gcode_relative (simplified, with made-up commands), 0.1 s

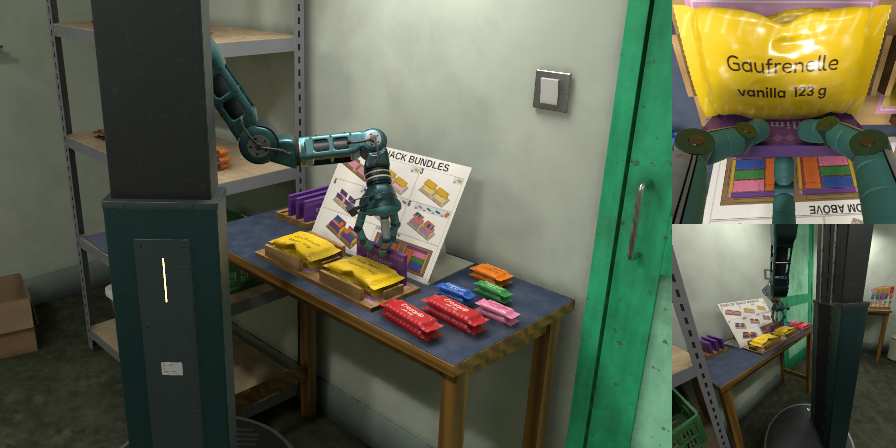R 64 -455 90, 6 -2 -100, 97 23 5, 29, tips 0 -23 152, 19 11 152, -20 12 152. Base. Camera -1532 -385 730, 94 2 -34, 2 -100 1

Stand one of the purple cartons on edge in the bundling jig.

G91 G1 X0.0 Y0.0 Z0.0 A0.0 B0.0 C0.0 S35.7
